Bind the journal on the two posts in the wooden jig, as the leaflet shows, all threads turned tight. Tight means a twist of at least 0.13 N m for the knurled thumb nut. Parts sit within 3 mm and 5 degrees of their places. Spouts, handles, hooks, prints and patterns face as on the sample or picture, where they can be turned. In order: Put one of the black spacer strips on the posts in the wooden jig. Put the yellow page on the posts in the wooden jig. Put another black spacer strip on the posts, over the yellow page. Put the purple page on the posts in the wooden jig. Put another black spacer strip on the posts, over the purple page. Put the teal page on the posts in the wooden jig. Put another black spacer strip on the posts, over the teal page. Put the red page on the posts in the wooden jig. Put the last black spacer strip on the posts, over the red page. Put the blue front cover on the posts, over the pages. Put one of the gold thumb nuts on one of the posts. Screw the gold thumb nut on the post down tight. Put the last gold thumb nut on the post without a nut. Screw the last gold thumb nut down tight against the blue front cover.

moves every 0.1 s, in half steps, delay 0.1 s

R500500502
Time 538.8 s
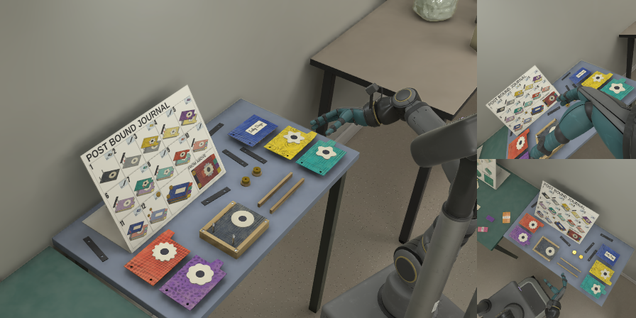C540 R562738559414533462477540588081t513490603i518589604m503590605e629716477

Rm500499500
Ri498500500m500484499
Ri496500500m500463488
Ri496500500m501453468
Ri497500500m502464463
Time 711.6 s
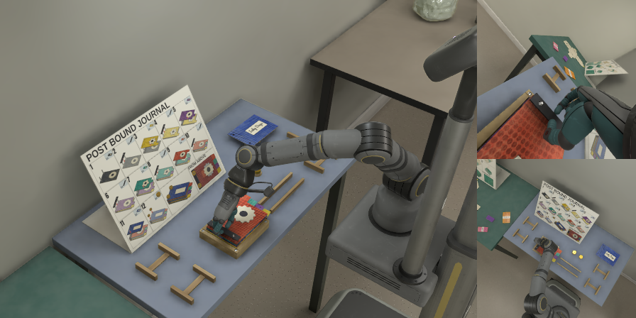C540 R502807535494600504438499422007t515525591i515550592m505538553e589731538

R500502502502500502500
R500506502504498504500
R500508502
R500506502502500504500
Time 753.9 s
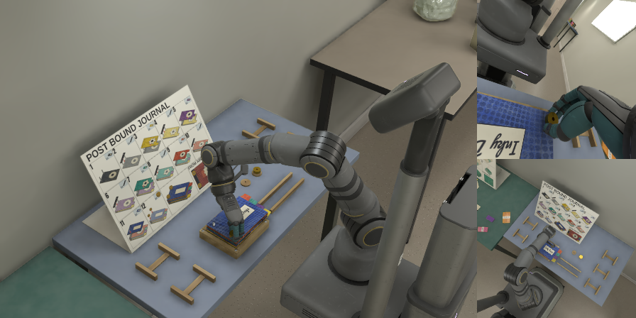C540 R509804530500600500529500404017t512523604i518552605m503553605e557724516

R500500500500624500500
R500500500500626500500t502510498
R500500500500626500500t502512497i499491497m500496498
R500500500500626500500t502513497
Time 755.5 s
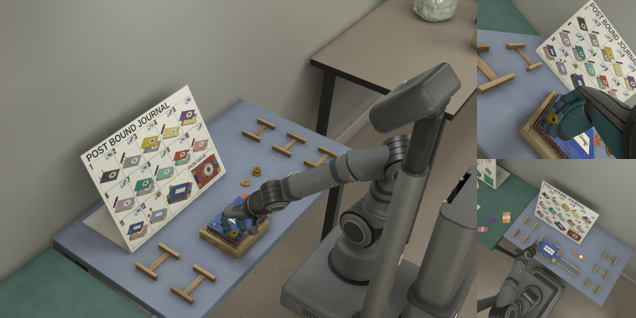C540 R509804530501600500418501557017t512524604i518552606m504553605e598716505

R496498502502624502500t503513497i499490497e420516453
R496498502500626500500
R498500502500626500500
R502502502498624500500
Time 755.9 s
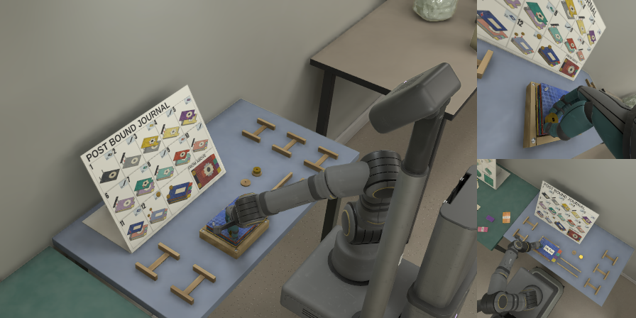C540 R508803530500600501478499598016t513524604i518552606m504553605e585719495

R502504502498618500500t502510497i499492497
R502502502498596500500t501504499i500497499m500499499
R500500502498566498500t500499500i500501500m500501500
R500498502498524498500t500499500i500501500
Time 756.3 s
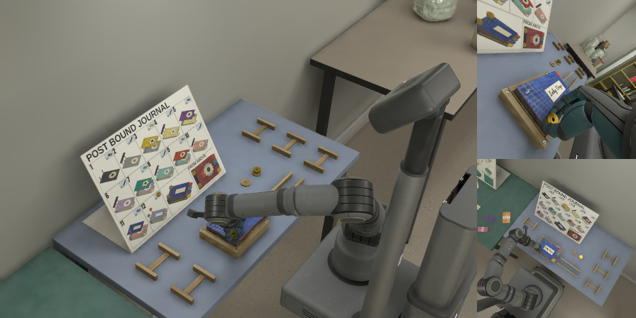C540 R509804530500600500552500585017t513523604i518552606m504553605e569728485

R500498502500486500500t500498500i500502500m500502500
R500498502500444500500t500498500i500502500m500502500e547468514
R502498500500412500500t500495500i500506500m500505500
R500498500500388500500i500507500m500505500
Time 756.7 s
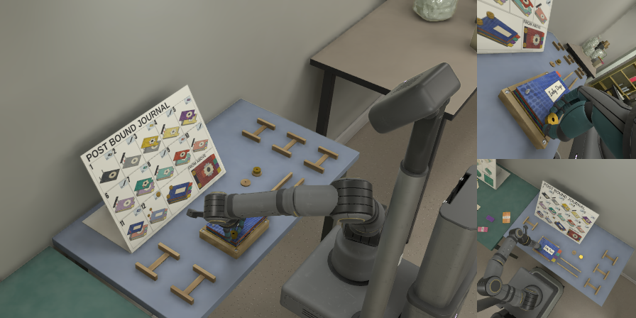C540 R508804530500600500541500591022t513521604i518555606m504556605e569728485

R500498500500378500500t500497500i500505500
R500502500500374500500t501500500
R502506498500374498500t500501500i500500499
R504506496500374498500t500501500
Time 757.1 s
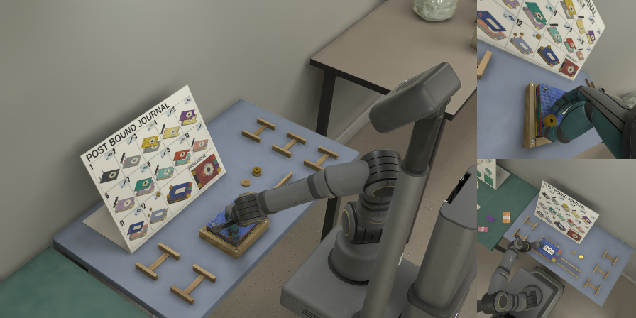C540 R508803530500600500469500595030t513518604i518561606m504560605e585719496

R502502498498376500500
R500498500498388502500
R500498502500402502500
R500498502500414502500e522492573
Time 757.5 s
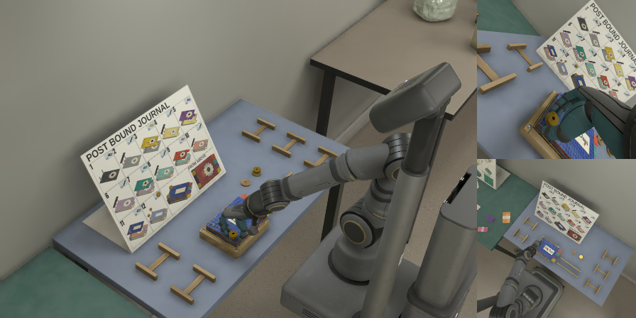C540 R509804529501600499414501551029t513518604i518560605m504560605e597716506

R500498504500420500500
R500500504500420500500e505498576
R500500504502420502500
R502500504500412502500
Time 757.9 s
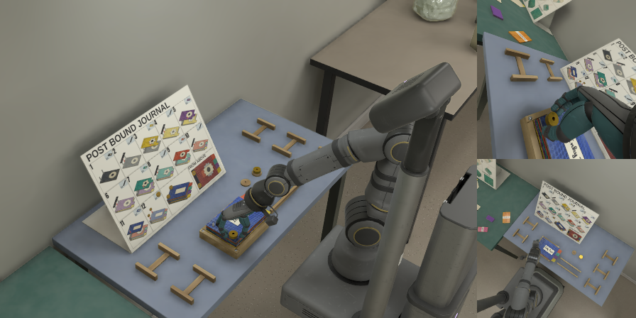C540 R509804529501600499400501510029t513518604i518560605m504560605e600714519

R502500504500398500500
R500500504500384500500
R498498504500378502500
R498496504500374502500
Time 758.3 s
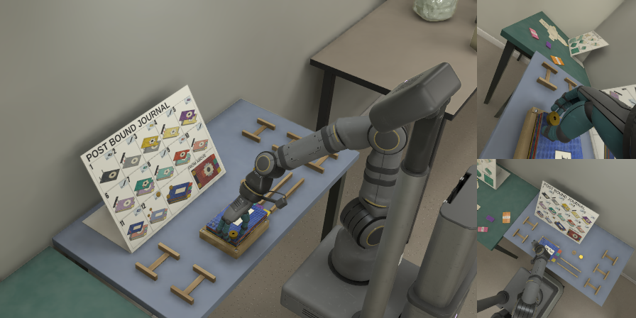C540 R510804529502600500412501453029t513518604i518560605m504560605e594714528

R498496504498374502500
R500498504498372502500
R502500504498374500500
R502502502498374498500
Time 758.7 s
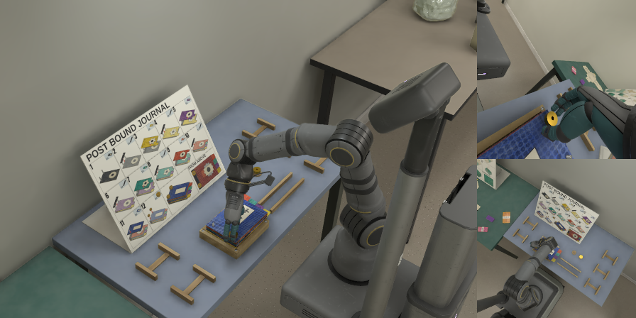C540 R509803530499600501479501402029t513518604i518560605m504560605e571717518

R502502502498378498500
R500500502498394498500t500505500i500496500m500495500
R500500502498420500500
R500498502500450500500t500505500m500495500e478514489
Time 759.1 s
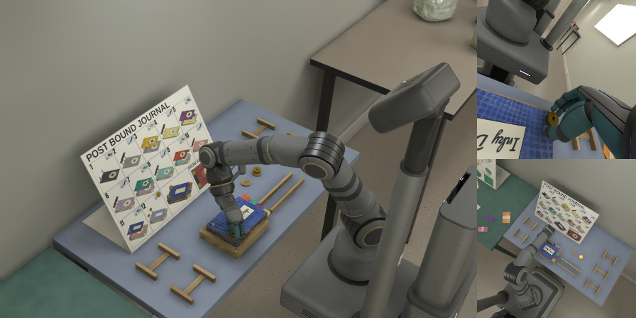C540 R509804530500600500547500412025t513520604i518558605m504558605e556724516

R502500502500476500500t500504500i500496500m500495500
Rt500504500m500497500
Rt500499500i500496500m500500499
Rt500503499i499500500m500498499
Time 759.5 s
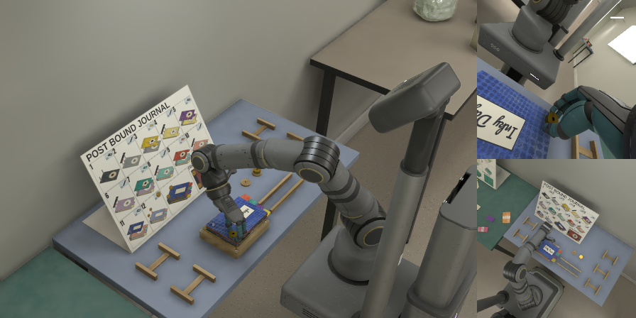C540 R509804530500600500561500420020t513523605i518555605m503555605e553726514

Rt501508498i500497499m500496499
R500500502500508500500t501511497i500496498
R500500502500522500500i500495499m500496499
R502500502500548500500
R502500502500580500500
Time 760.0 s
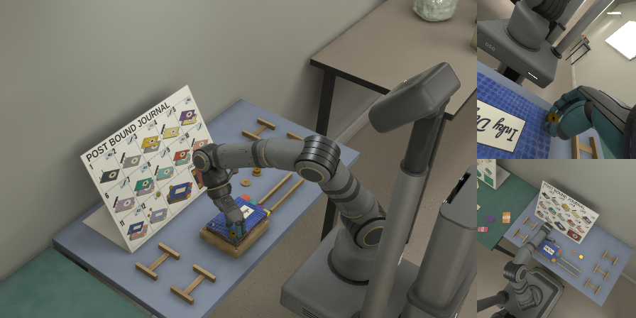C540 R509804530500600500557500418017t513525604i518555605m503554605e553725514

R502500500500604500500
R502500500500618500500e572462512
R500500500500624500500t501511497i499494498m501495498
R500500500500626500500t501512497i499493498
